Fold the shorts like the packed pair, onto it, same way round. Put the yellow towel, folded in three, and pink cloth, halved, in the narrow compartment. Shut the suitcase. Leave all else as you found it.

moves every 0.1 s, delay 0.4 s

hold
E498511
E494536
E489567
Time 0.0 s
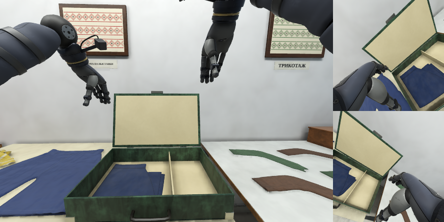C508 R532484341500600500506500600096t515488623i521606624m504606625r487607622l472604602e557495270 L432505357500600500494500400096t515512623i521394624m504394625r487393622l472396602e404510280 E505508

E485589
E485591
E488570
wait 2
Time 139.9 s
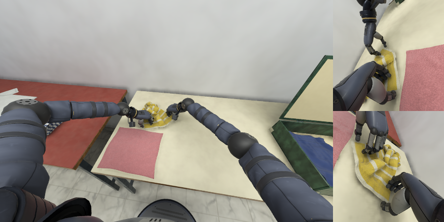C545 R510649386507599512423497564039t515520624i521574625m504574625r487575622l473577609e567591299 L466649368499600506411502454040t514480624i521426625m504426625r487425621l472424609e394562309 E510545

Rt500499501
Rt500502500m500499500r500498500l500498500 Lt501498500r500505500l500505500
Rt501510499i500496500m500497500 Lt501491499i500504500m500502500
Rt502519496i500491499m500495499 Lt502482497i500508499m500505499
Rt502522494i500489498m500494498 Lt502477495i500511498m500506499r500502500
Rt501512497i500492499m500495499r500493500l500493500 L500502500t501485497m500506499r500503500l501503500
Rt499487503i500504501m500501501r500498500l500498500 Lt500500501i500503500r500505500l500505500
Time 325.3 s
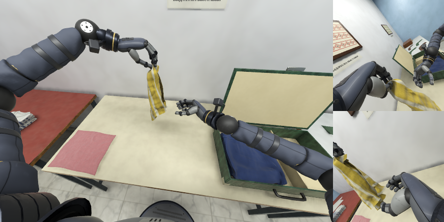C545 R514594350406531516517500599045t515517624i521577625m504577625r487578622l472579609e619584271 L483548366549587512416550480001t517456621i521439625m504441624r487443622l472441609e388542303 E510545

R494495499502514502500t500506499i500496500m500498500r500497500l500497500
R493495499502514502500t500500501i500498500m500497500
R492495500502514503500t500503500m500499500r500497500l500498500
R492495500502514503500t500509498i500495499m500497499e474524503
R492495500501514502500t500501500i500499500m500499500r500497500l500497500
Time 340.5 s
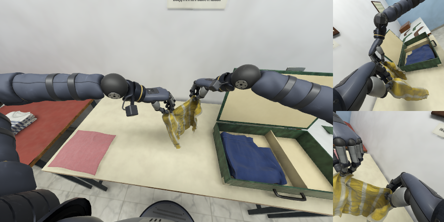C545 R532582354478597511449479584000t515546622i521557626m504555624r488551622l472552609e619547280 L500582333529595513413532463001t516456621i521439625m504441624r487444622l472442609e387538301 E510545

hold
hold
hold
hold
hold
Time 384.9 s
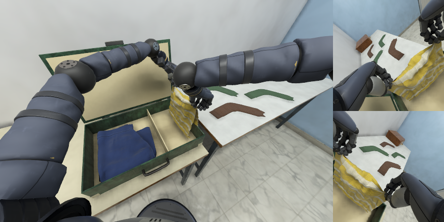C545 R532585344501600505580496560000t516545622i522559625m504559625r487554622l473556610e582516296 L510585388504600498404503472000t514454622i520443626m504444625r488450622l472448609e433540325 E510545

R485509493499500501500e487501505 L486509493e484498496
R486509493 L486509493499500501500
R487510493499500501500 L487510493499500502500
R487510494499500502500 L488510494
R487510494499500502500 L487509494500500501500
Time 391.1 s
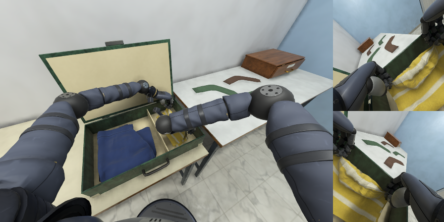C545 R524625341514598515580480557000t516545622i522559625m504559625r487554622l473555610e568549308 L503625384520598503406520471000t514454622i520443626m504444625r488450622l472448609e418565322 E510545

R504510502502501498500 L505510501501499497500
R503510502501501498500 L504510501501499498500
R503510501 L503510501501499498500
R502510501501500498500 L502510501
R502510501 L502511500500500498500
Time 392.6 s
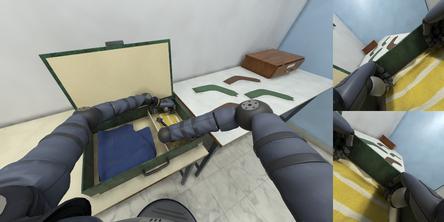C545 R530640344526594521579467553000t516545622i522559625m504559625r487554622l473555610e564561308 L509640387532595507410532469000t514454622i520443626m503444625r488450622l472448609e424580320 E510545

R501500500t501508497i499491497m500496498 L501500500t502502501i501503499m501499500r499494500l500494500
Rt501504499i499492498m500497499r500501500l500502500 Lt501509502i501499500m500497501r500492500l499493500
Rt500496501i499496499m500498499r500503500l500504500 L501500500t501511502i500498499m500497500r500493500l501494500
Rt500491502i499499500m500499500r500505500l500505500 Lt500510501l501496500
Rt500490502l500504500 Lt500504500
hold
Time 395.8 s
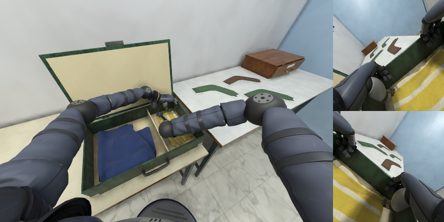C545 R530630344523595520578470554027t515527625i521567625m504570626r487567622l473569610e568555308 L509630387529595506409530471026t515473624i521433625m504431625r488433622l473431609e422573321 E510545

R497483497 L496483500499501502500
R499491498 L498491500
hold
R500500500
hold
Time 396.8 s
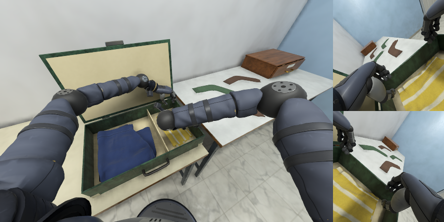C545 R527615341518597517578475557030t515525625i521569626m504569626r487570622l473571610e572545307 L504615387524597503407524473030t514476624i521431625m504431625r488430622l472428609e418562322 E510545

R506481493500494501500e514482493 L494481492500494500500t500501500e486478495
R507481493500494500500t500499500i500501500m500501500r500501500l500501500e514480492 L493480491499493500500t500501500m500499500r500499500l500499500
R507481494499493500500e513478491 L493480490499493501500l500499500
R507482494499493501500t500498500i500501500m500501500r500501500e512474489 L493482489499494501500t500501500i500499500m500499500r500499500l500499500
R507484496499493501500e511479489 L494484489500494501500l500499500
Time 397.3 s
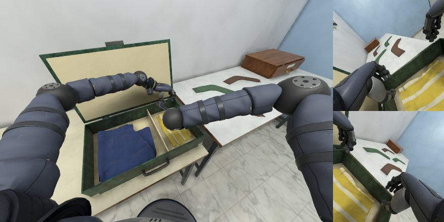C545 R529608338514597518572478566033t515523625i521571626m504570626r487571622l473573610e578540305 L502608384522597506410523464033t515477624i521429625m504429625r488429622l472427609e413555321 E510545

R505487498499493500500i500501500m500502500r500501500l499501500e515486490 L493488489500493501500t500502500i500498500m500499500r500499500l500499500
R505490501499490500500e517492490 L493490488499490501500m500499500l500499500
R507492503499487501500t501499500i500501500r500501500l500502500e522493487 L493492486499488501500m500499500r500499500l500498500
R509493503499486501500 L493492483499486501500l500499500e494473489
R510492503499485500500t500499500i500501500m500501500r500501500 L493492480498485501500t500501500i500499500m500499500r500499500l500499500e491483489
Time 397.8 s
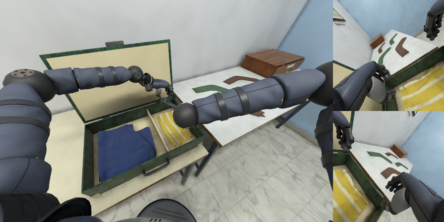C545 R533599335511598518564479574035t514522625i521572626m504572626r487572622l473574610e585529300 L499599379520598507414521453035t515478624i521428625m504428625r487428622l472426609e406543317 E510545

R510493504499485500500t500499500i500501500 L492493478498485501500r500499500e487493489
R510493505499485501500t500499500i500501500r500501500l500501500 L491494478498485501500t500502500m500499500r500498500l500499500e487501491
R511494506498486501500t500499500i500501500 L492494479499485501500m500499500r500499500
R512494506499486500500t500498500i500501500m500501500r500502500l500502500 L493494478499485501500i500499500m500499500r500499500l500498500
R513495505499485500500i500501500 L495495477499485501500m500499500
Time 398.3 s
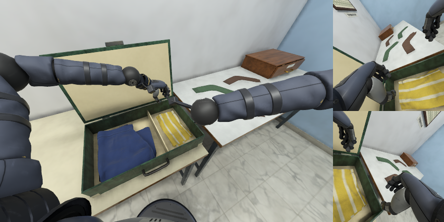C545 R536595337506598518544481588038t515520625i521573626m504573626r487574622l473576610e597525293 L494595370517598510427519435038t515479624i521427625m504427625r487426622l472424609e402529311 E510545

R512496505499485501500i500501500m501502500 L496495477498485501500t500501500i500498500m500499500r500499500
R511496505499486501500 L497496478498486501500m500499500
R510497505499486500500t500499500i500501500r500501500l500501500 L499497479499486501500t500501500m500499500r500499500l500499500
R508498504499485500500e515502483 L501499481499485501500r500499500e513490505
R507499504499485501500t500499500i500502500m500501500r500501500 L504499483499485501500t500501500i500499500m500499499r500499500l500499500
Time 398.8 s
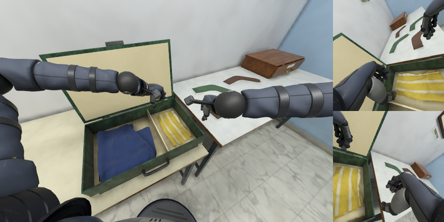C545 R543591340500599516515484597041t515518625i521575626m504575626r487576622l473578610e611525282 L490591357512599512450516415041t515481624i521425625m504425625r487425622l472422609e397529307 E510545

R506499504499487501500t500499500i500501500 L506499484499486501500m500499499r500499500
R504500505499487500500t500499500i500501500r500501500l500501500 L508500485498487500500t500502500m500498500r500499500l500499500
R502501507499487499500t500499500 L508501485498487500500r500499500
R500502509499487499500t500498500i500501500m500501500r500502500l500502500 L508502484499487500500i500499500r500498500l500498500
R500502510499487500500 L508502483499487500500r500499500
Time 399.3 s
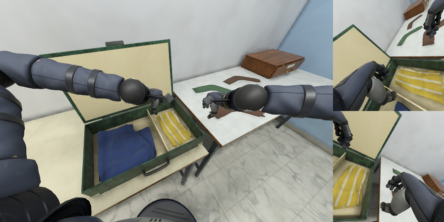C545 R547590342495599514488486598044t515518625i521576626m504577626r487577622l473579610e621528272 L490590346507599513476514404043t515482624i521424625m504424625r487423622l472421610e401525309 E510545

R499502511499487500500i500502500m500502500 L509502483499487500500t501501500i500498500m500499500r500499500e529491509
R499502512499487500500 L509502483499488500500r500499500e530490507
R498502513499487500500t500499500r500501500l500501500 L508502484499488500500t500502500m500499500l500499500e530494507
R497502513499487499500 L508502485498487500500m500499500r500499500e529497507
R496501513500487499500t500499500i500501500 L508503486498487500500i500499500m500499500r500499500
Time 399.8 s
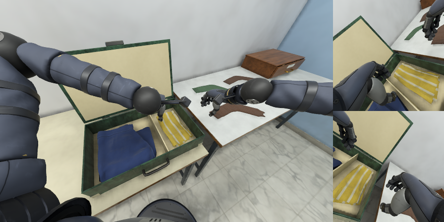C545 R548591347493599510464488593047t515516625i521577626m504578626r487579622l473581610e623529271 L494591337504599512501512401046t514484624i521422625m504422625r487422622l472419610e414521314 E510545

R497501512500487500500 L507503487499487500500
R498502510500487500500t500498500i500501500m500501500r500501500l500501500 L506502488499487500500t500501500i500499500m500499500r500499500l501499500
R499502508499487500500 L505501490499487500500r500499500
R499501507499488499500 L504501492499488501500
R498500504500492499500 L502501496499493501500
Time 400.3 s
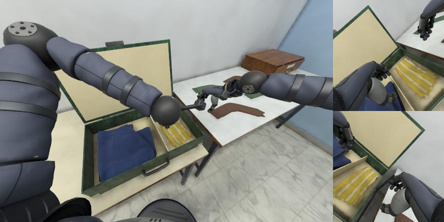C545 R546592353492599507445490583049t515515625i521579626m504579626r487580622l473582610e620531275 L498592330502599511522510403050t515486624i521421625m504421625r487421622l472418610e430519318 E510545

R499500501 L501500499499498500500
hold
hold
hold
B500500503
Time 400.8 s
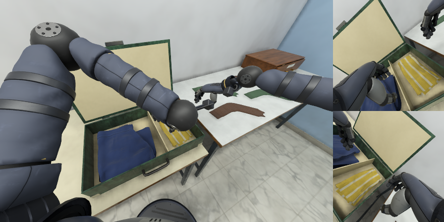C545 R545593357491600503428491569052t514513625i521580626m504580626r487580622l473583610e618537279 L501593325499600510542509410051t515486624i521420625m504420625r487420622l473417610e441519320 E510545

B500500507
B500500512
B500500517
B500500522
R499500500 L499500500 B500500527
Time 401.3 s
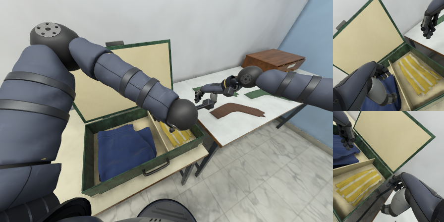C545 R545593357491600504428491569052t514513625i521580626m504580626r487580622l473583610e618537279 L501593325499600509542509410051t515486624i521420625m504420625r487420622l473417610e441519320 E510545

B500500532
B500500536
B500500540
R499500500 B500500544
L499500500 B500500548
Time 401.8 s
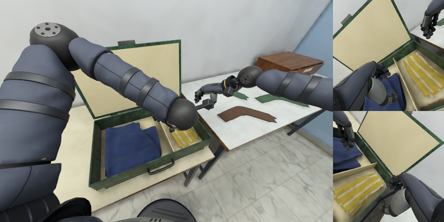C545 R545593357491600504428491569052t514513625i521580626m504580626r487580622l473583610e619537278 L501593325499600509542509410051t515486624i521420625m504420625r487420622l473417610e442519321 E510545

B500500552
R499499500 B500500556
B500500560
B500500564
R499500500 B500500567
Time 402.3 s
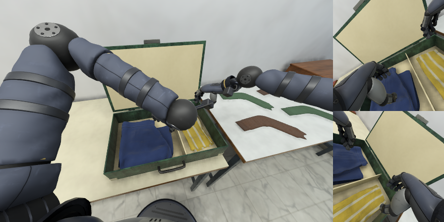C545 R545593357491600504428491569052t514513625i521580626m504580626r487580622l473583610e618537280 L501593325499600509542509410051t515486624i521420625m504420625r487420622l473417610e440519320 E510545

Re499497500 L499500499500499500500 B500500569
B500500572
B500500575
L500499500 B500500577
B500500579
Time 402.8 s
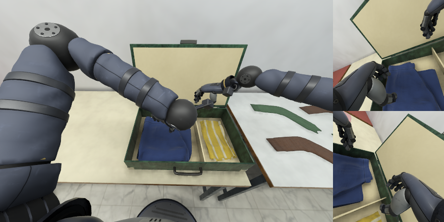C545 R545593357491600504428491569052t514513625i521580626m504580626r487580622l473583610e618537280 L501593325499600509542509410051t515486624i521420625m504420625r487420622l473417610e440519320 E510545

B500500581
B500500583
R499500500500499500500 B500500584
B500500585
B500500586
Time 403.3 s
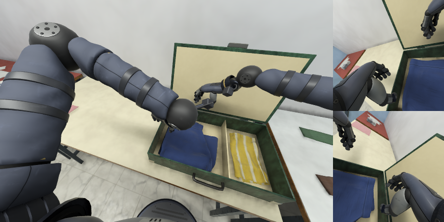C545 R545593357491600504428491569052t514513625i521580626m504580626r487580622l473583610e620536276 L500592325499600509543509410051t515486624i521420625m504420625r487420622l473417610e443519322 E510545

R500499499 B500500586
B500500586
B500500586
B500500586
B500500585
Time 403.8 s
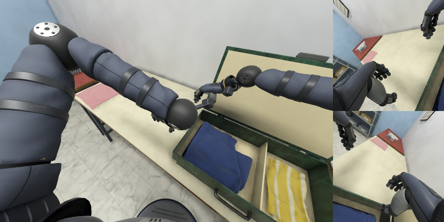C545 R545593357491600503427491568052t514513625i521580626m504580626r487580622l473583610e618536280 L500592325499600509543509410051t515486624i521420625m504420625r487420622l473417610e440519320 E510545

B500500584
B500500583
B500500582
B500500580
B500500577
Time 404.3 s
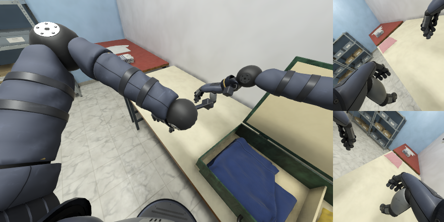C545 R545592357491600503427491568052t514513625i521580626m504580626r487580622l473583610e620536276 L500592325499600509543509410051t515486624i521420625m504420625r487420622l473417610e444519322 E510545

B500500575
B500500572
B500500569
B500500566
B500500564
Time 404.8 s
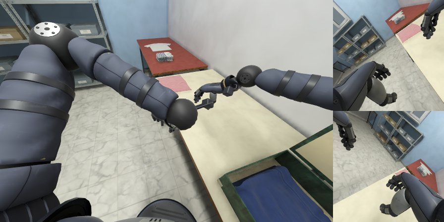C545 R545592357491600503427492568052t514513625i521580626m504580626r487580622l473583610e618536280 L500592325499600509543509410051t515486624i521420625m504420625r487420622l473417610e440519320 E510545

R501500499 B500500560
B500500556
B500500552
B500500548
B500500544
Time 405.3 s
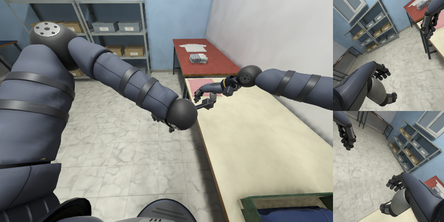C545 R545592357491600503427491568052t514513625i521580626m504580626r487580622l473583610e618536280 L500592325499600509543509410051t515486624i521420625m504420625r487420622l473417610e440519320 E510545

B500500540
B500500535
L501500499 B500500530
B500500526
R501500500500501501500 L501500500 B500500522
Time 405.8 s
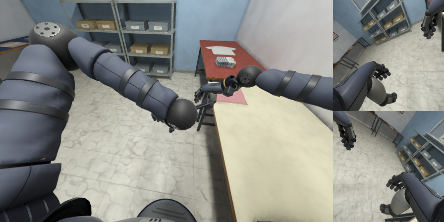C545 R545593357492600503427491568052t514513625i521580626m504580626r487580622l473583610e619536278 L500592325499600509543509410051t515486624i521420625m504420625r487420622l473417610e442519321 E510545

R501500500 B500500517
R501500499 L501500500500501500500 B500500511
B500500507
hold
B504500500
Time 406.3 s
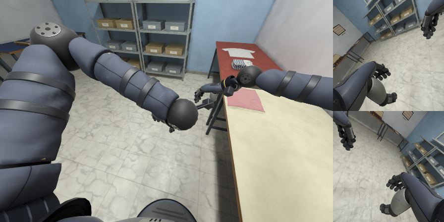C545 R545593357491600503428491569052t514513625i521580626m504580626r487580622l473583610e618536280 L501592325499600509543509410051t515486624i521420625m504420625r487420622l473417610e441519320 E510545

B510500499
B517500499
B524500500
B530500500
B535500500
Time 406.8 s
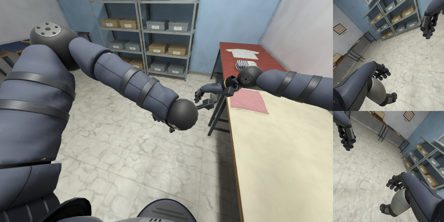C545 R545592357491600504428491569052t514513625i521580626m504580626r487580622l473583610e619537280 L501592325499600509542509410051t515486624i521420625m504420625r487420622l473417610e441519321 E510545

B540500500
B546500500
B551500500
B555500500
B559500500
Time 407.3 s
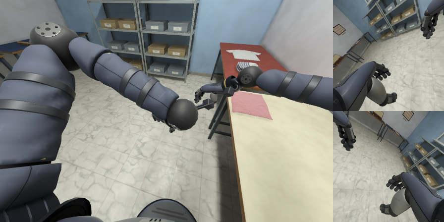C545 R545592357491600504428491569052t514513625i521580626m504580626r487580622l473583610e618536277 L501592325499600509542509410051t515486624i521420625m504420625r487420622l473417610e440519318 E510545

B562500500
B565500500
B568500500
B570500500
B572500500
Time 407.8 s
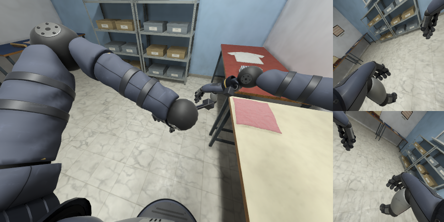C545 R545592357491600504428491569052t514513625i521580626m504580626r487580622l473583610e618536276 L501592325499600509542509410051t515486624i521420625m504420625r487420622l473417610e440519317 E510545

B572500500
B572500500
B572500500
B571500500
B570500500
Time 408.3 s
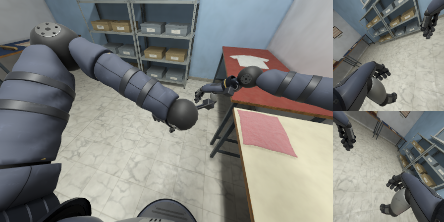C545 R545593357491600503428491569052t514513625i521580626m504580626r487580622l473583610e618537275 L501592325499600509542509410051t515486624i521420625m504420625r487420622l473417610e440519316 E510545

B568500500
B565500500
B561500500
R500499499 B558500500
B554500500
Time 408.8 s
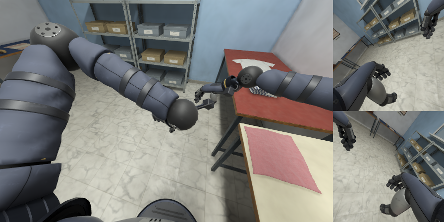C545 R545593357491600503428491569052t514513625i521580626m504580626r487580622l473583610e618536275 L501593325499600509542509410051t515486624i521420625m504420625r487420622l473417610e440519316 E510545

B550500501
B544500501
B539500500
L499499498 B534500500
B528500500
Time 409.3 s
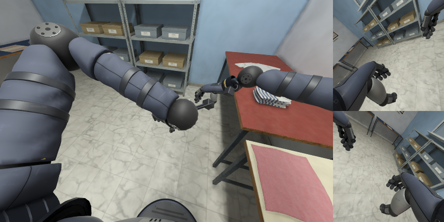C545 R545593357491600503428491569052t514513625i521580626m504580626r487580622l473583610e618537279 L501593325499600509542509410051t515486624i521420625m504420625r487420622l473417610e441519320 E510545

B521500500
B515500500
B509500500
B503500499
B500500494
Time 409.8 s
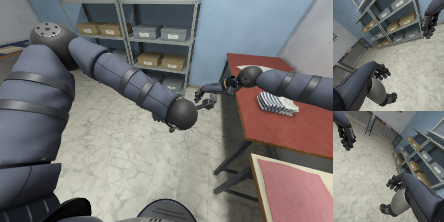C545 R545593357491600503428491569052t514513625i521580626m504580626r487580622l473583610e618536278 L501593325499600509542508410051t515486624i521420625m504420625r487420622l473417610e440519318 E510545

B500500484
B500500474
R502500500 L502500500 B500500465
B500500456
B500500448
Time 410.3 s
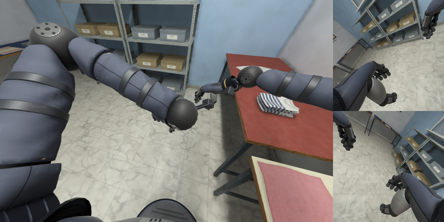C545 R545592357491600503428491569052t514513625i521580626m504580626r487580622l473583610e618537280 L501592325499600509542509410051t515486624i521420625m504420625r487420622l473417610e440519320 E510545

R501500499 B500500441
R501500499 B500500435
L501500500 B500500430
B500500426
B500500423
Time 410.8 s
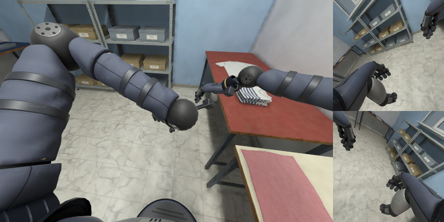C545 R546592357491600503428491569052t514513625i521580626m504580626r487580622l473583610e619536279 L501592325499600509542509410051t515486624i521420625m504420625r487420622l473417610e441519320 E510545

B500500420
R500499499 B500500419
B500500420
B500500422
R500500500 B500500425
